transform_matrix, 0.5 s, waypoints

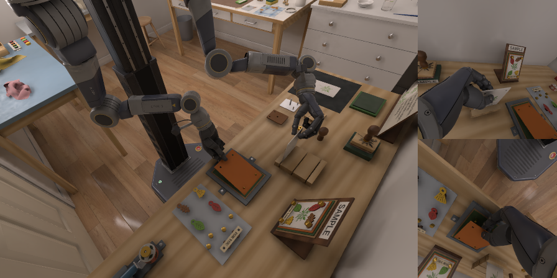R 416 -28 848, 93 0 -36, -36 -1 -93, 0, tips 17 41 124, 24 53 126, 9 52 125, -10 43 56, -22 42 51. L 577 173 927, -2 -80 -60, -100 -1 4, 7, tips 15 -36 124, 24 -58 125, 6 -59 125, -10 -40 66, -21 -39 59. Base. Camera 723 -316 1484, -50 39 -77, 71 70 -11
right matrix: 0.007 -0.363 0.932 0.416 -1.000 -0.011 0.004 -0.028 0.009 -0.932 -0.363 0.848; gripper: 0.000; thumb: 0.017 0.041 0.124; index: 0.024 0.053 0.126; middle: 0.009 0.052 0.125; ring: -0.010 0.043 0.056; little: -0.022 0.042 0.051
left matrix: 0.038 -0.999 -0.018 0.577 -0.597 -0.009 -0.802 0.173 0.801 0.041 -0.597 0.927; gripper: 0.007; thumb: 0.015 -0.036 0.124; index: 0.024 -0.058 0.125; middle: 0.006 -0.059 0.125; ring: -0.010 -0.040 0.066; little: -0.021 -0.039 0.059
base: 0.000 0.000 0.000

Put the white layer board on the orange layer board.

right matrix: 0.013 -0.595 0.803 0.416 -1.000 -0.013 0.006 -0.028 0.007 -0.803 -0.595 0.839; thumb: 0.019 0.062 0.115; index: 0.021 0.043 0.121; middle: 0.005 0.040 0.118; ring: -0.011 0.042 0.056; little: -0.021 0.042 0.051
left matrix: 0.038 -0.999 -0.018 0.577 -0.597 -0.008 -0.802 0.173 0.801 0.042 -0.597 0.927; gripper: 0.000; thumb: 0.015 -0.042 0.124; index: 0.024 -0.051 0.126; middle: 0.006 -0.052 0.125
